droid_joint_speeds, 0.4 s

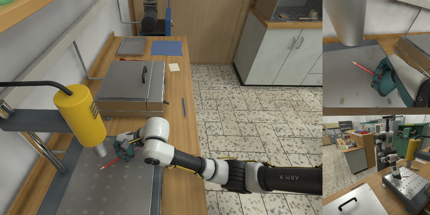R joints 33 20 92 11 -81 49, 612 -361 115, 28 32 -90, 75 -67 -1, 0, tips 18 36 106, 19 52 108, 7 45 65, -10 42 58, -21 41 53. Torso joints 358. Camera 432 -49 718, 5 -69 -72, -100 -5 -2

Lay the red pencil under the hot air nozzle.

[0.07, -0.20, -0.20, -0.30, 0.10, 0.10, 1.00, 0.000, 0.000, 0.000, 0.000, 0.000, 0.000, 0.000, 0.000, 0.000, 0.000, 0.000, 0.000, 0.000, 0.000, 0.000, 0.000]
